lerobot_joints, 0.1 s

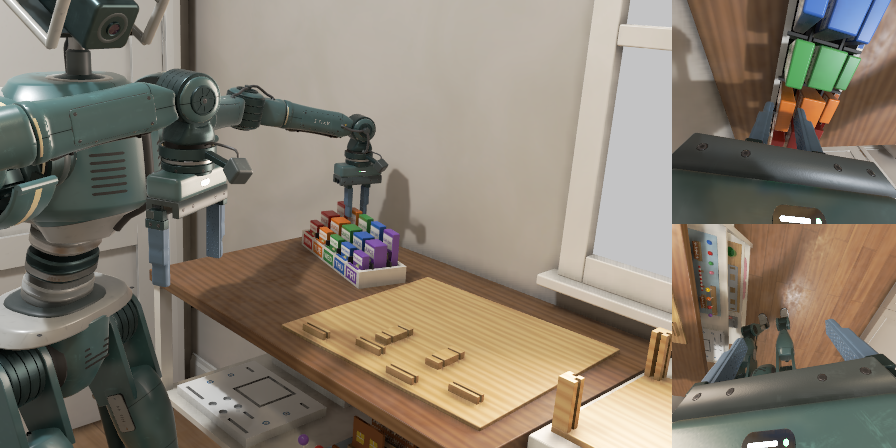R joints 112 54 -92 120 -70 97 -113, 364 -202 303, 0 0 -100, 0 -100 0, 110. L joints 106 99 -117 55 -85 79 -86, 218 758 111, 0 0 -100, -67 -74 0, 29. Torso joints 456. Base. Camera 893 -1001 647, -37 88 -29, 92 39 4
{"right_j1.pos": 112.5, "right_j2.pos": 54.2, "right_j3.pos": -91.8, "right_j4.pos": 120.5, "right_j5.pos": -70.2, "right_j6.pos": 97.4, "right_j7.pos": -112.6, "right_grip.pos": 100, "left_j1.pos": 106.3, "left_j2.pos": 99.4, "left_j3.pos": -117.4, "left_j4.pos": 54.6, "left_j5.pos": -85.3, "left_j6.pos": 79.3, "left_j7.pos": -86.5, "left_grip.pos": 27, "t1.pos": 455.8, "forward.pos": 0.0, "left.pos": 0.0, "turn_left.pos": 0.0}

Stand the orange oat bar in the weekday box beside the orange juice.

{"right_j1.pos": 112.5, "right_j2.pos": 54.2, "right_j3.pos": -91.8, "right_j4.pos": 120.5, "right_j5.pos": -70.2, "right_j6.pos": 97.4, "right_j7.pos": -112.6, "right_grip.pos": 100, "left_j1.pos": 106.3, "left_j2.pos": 99.4, "left_j3.pos": -117.3, "left_j4.pos": 54.6, "left_j5.pos": -85.4, "left_j6.pos": 79.3, "left_j7.pos": -86.5, "left_grip.pos": 27, "t1.pos": 455.8, "forward.pos": 0.0, "left.pos": 0.2, "turn_left.pos": 0.0}
